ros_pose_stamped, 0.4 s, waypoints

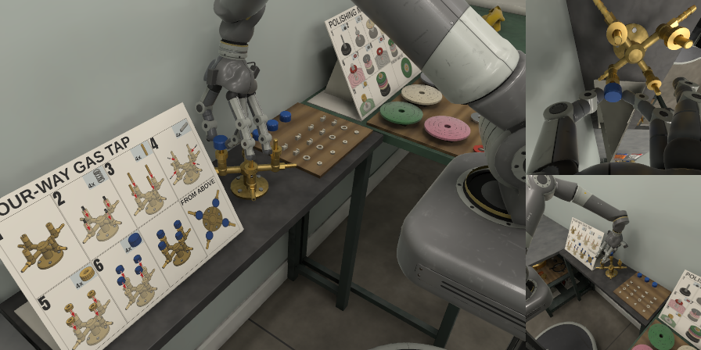R 632 21 152, -2 30 -95, -100 -1 2, 30, tips 0 -28 176, 30 105 171, 0 25 178, -30 105 171. Base. Camera 8 666 727, 49 -62 -61, -79 -62 0
pose: {position: {x: 0.6319, y: 0.0213, z: 0.1521}, orientation: {x: -0.702, y: 0.696, z: 0.116, w: 0.099}}
gripper: {position: 0.0297}
thumb: {thumb_x: 0.0000, thumb_y: -0.0281, thumb_z: 0.1759}
index: {index_x: 0.0303, index_y: 0.1050, index_z: 0.1713}
middle: {middle_x: 0.0000, middle_y: 0.0249, middle_z: 0.1776}
ring: {ring_x: -0.0303, ring_y: 0.1050, ring_z: 0.1712}
base: {forward: 0.0000, left: 0.0000, turn_left: 0.000}

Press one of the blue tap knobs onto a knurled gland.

pose: {position: {x: 0.6321, y: 0.0215, z: 0.1487}, orientation: {x: -0.702, y: 0.696, z: 0.116, w: 0.099}}
gripper: {position: 0.0142}
thumb: {thumb_x: 0.0000, thumb_y: -0.0200, thumb_z: 0.1739}
index: {index_x: 0.0303, index_y: 0.0960, index_z: 0.1756}
middle: {middle_x: 0.0000, middle_y: 0.0128, middle_z: 0.1736}
ring: {ring_x: -0.0303, ring_y: 0.0968, ring_z: 0.1753}
